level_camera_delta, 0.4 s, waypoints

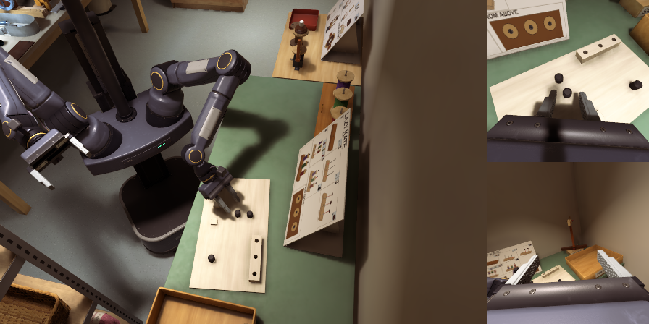R -499 690 504, 78 7 -62, -63 9 -77, 110. L -102 1024 570, 51 75 -42, -63 0 -78, 42. Camera 1089, -5 81 59, 100 6 0

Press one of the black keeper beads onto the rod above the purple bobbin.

R500500500500500500500 L516540487
